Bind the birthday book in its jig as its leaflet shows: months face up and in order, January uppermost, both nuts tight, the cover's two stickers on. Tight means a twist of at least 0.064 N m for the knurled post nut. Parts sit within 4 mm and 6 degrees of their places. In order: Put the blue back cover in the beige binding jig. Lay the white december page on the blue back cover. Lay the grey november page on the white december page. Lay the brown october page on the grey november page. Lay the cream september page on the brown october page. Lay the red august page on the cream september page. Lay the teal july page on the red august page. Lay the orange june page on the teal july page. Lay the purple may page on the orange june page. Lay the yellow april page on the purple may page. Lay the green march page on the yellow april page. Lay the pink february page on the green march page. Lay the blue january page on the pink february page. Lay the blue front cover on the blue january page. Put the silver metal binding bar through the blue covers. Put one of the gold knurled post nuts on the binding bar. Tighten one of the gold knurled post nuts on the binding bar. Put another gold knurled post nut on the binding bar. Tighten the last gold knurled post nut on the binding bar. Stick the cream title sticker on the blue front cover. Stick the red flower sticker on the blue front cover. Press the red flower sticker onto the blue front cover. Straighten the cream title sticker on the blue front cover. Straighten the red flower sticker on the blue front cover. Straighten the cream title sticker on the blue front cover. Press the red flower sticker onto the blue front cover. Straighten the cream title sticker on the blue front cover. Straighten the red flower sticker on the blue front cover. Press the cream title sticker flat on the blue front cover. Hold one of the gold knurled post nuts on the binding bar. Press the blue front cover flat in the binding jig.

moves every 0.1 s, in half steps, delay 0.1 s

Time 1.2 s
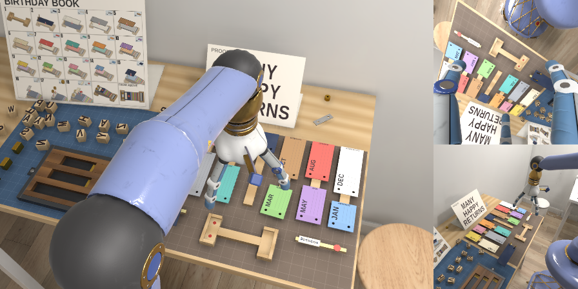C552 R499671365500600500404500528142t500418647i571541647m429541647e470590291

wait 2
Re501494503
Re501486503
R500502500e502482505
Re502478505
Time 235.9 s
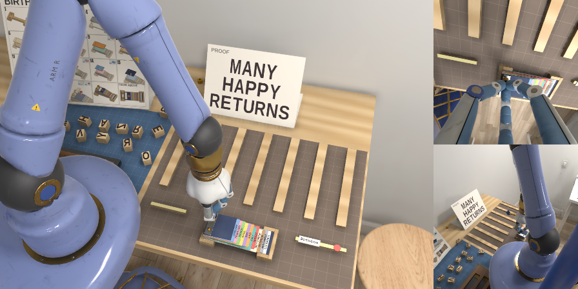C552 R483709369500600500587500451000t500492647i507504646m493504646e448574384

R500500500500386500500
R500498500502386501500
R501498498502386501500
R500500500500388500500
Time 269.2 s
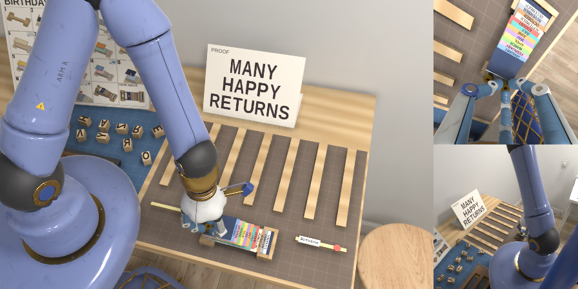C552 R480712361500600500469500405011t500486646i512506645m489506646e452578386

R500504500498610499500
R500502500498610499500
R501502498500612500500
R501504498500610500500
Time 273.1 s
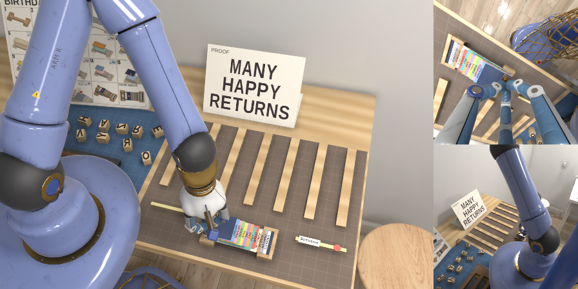C552 R480708361500600500404500526001t500493646i508504646m493504646e445582398

R502498501500444500500
R500498500500412500500
R498500499500392500500
R500500500502388501500
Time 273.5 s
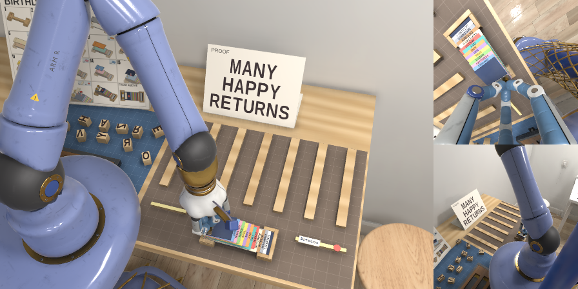C552 R480708361500600500403500475000t500493646i508504646m493504646e446579394

R500500500502388501500
R500500500500388500500
R500500500500386500500
R500500500500388500500
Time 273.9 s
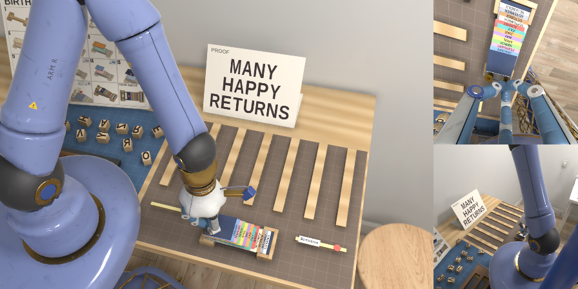C552 R480708361500600500457500410000t500493646i508504646m493504646e448575385

R500498500502390501500
R500498500502390501500
R500500500500390500500
R501500498500388500500
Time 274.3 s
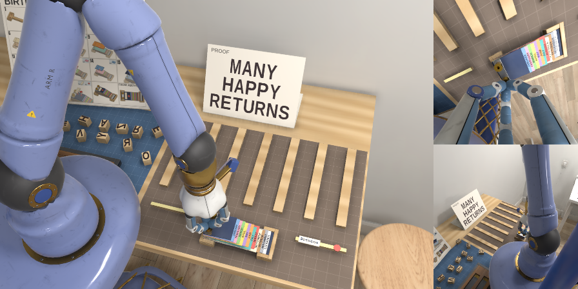C552 R480708361500600500530500405000t500493646i508504646m493504646e449572376

R500500500502388501500
R500502500502390501500
R500502500500390500500
R500500500499388502500
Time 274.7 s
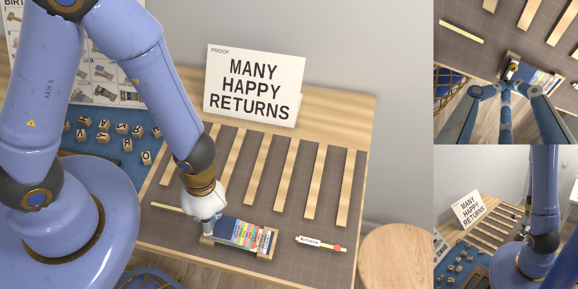C552 R480708361500600500596500471000t500493646i508504646m493504646e451570368

R500500500499386502500
R500500500502390501500
R500500500502388501500
R500500500500390500500
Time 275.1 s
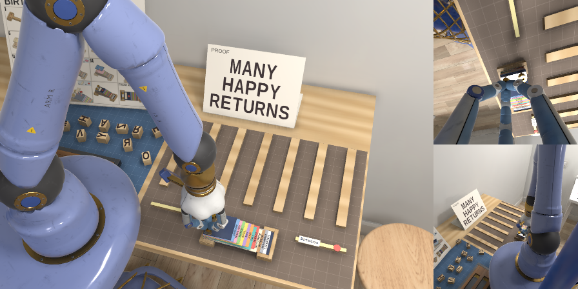C552 R480708361500600500584500555000t500493646i508504646m493504646e452569362

R500500500500390500500
R500500500502390501500
R500500500502388501500
R500500500500388500500
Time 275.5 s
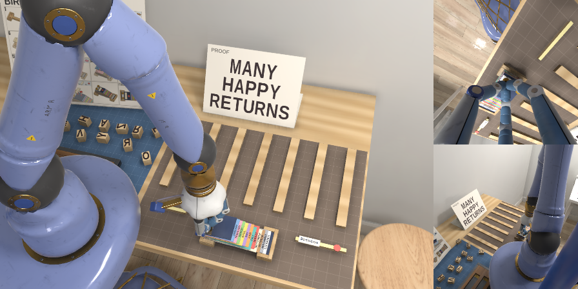C552 R480709361500600500513500599000t500493646i508504646m493504646e453569356

R500502500500404500500
R500506500500432500500
R500508500500460500500
R499510502
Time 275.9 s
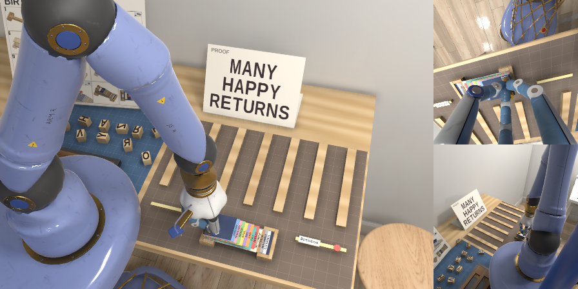C552 R480709361500600500451500587000t500493646i508504646m493504646e455570352

R500510500i496498498
R500510500500502500500i494497497
Ri492497497m503500499
Ri490497497m505500499
Ri489497496m506501499
R501510498500528500500i488497496m508501499
R501510498500572500500m510501498e505504526
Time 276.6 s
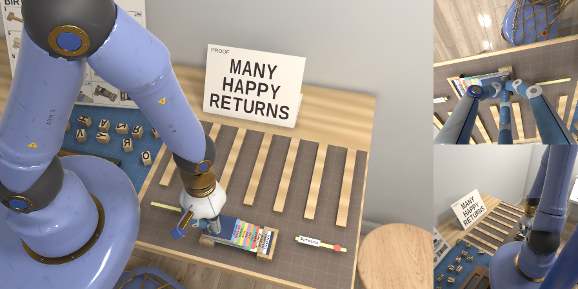C552 R480709361500600500447500585000t500492647i506503646m492503646e455570351

R500510500500604500500i488497495m511501497
R500510500497614501500
R501510498499614502500i500500499m501500499
R500510500500614500500
